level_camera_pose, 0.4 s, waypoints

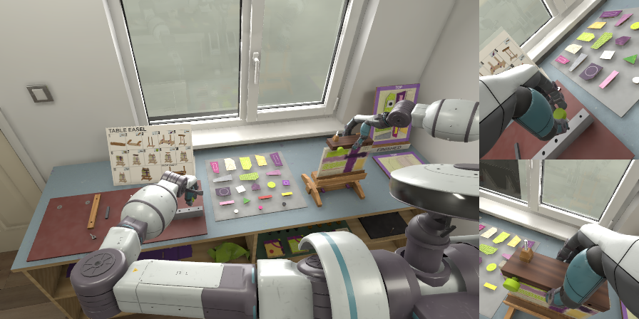R 517 790 1029, -33 94 -8, -23 0 97, 54, tips 22 15 153, 30 88 155, 6 89 154. L -197 984 837, -1 100 2, -9 2 -100, 18, tips 21 -37 153, 34 -75 155, 8 -76 154. Base. Camera 1112, 1 67 75, 100 -2 0
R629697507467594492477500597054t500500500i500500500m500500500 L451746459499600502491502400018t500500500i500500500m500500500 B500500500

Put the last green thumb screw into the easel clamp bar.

R629697507467594492477500597039t502535494i500480495m500487496 L485738465490597521489520403003t501489497i498508498m501505498
